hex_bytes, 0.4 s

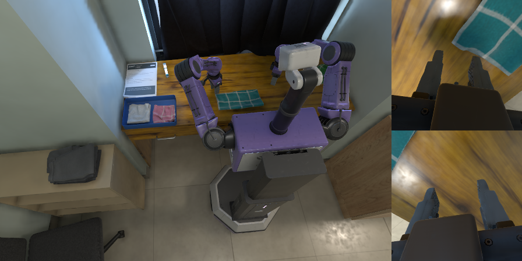R 437 1087 922, 3 100 -3, 47 1 88, 56. L 71 1114 880, 7 100 -1, 47 -4 -88, 38. Base. Camera 1179, -4 88 47, 100 4 0

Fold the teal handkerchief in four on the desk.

61B8E277C824819B2C6897E08607FF8177EC5A8994800800800
